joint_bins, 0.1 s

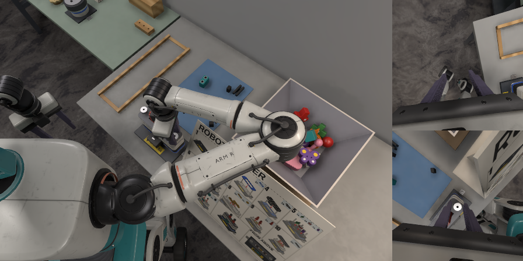R joints 102 70 -106 139 -90 84 -11, 303 -257 120, 0 0 -100, -98 19 0, 35. L joints 112 39 -116 131 -84 71 -51, 319 140 119, 0 0 -100, 67 -74 0, 70. Torso joints 364. Base. Camera -41 -391 900, 42 7 -90, 3 -100 -7

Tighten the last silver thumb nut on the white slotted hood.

133 128 121 128 128 125 94 35 128 128 128 128 127 128 128 139 129 128 128 128
